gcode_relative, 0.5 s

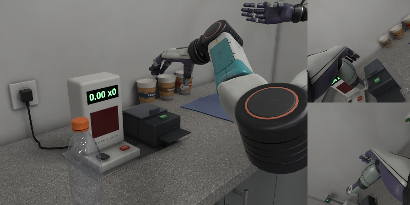R 535 -159 1323, 39 91 15, 92 -38 -7, 93, tips 15 -10 122, 21 103 119, 4 105 123, -13 105 119, -28 101 98. L 556 264 1121, 45 0 -89, -89 0 -45, 79, tips 15 -1 122, 21 -94 122, 4 -95 123, -12 -94 120, -28 -94 102. Camera -5 857 1317, 69 -65 -31, -69 -73 -2

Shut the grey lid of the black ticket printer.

T1 G91 G1 X0.0 Y0.1 Z0.0
T2 G91 G1 X-18.1 Y-0.2 Z18.0 A0.2 B-0.3 C0.0 S93.1
T2 M100 (thumb) 0.0 5.9 0.0
T2 M100 (index) 0.0 -5.1 -1.6
T2 M100 (middle) 0.0 -4.8 0.1
T2 M100 (ring) 0.0 -7.9 0.1
T2 M100 (little) -0.5 -4.2 -2.2
